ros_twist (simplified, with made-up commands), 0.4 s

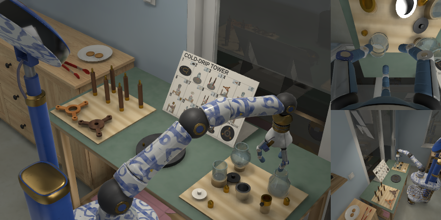R 611 -236 151, -1 2 -100, 48 88 1, 66, tips 0 -42 147, 36 20 147, -36 20 147. Base. Camera -557 -833 1256, 58 58 -57, 69 -72 -1

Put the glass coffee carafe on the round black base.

twist: {linear: {x: 0.034, y: -0.054, z: -0.037}, angular: {x: -0.01, y: 0.01, z: -0.06}}
gripper: {position: 0.068}
thumb: {thumb_x: 0.000, thumb_y: 0.000, thumb_z: 0.000}
index: {index_x: 0.000, index_y: 0.000, index_z: 0.000}
middle: {middle_x: 0.000, middle_y: 0.000, middle_z: 0.000}
cmd_vel: {linear: {x: 0.000, y: 0.000}, angular: {z: 0.000}}
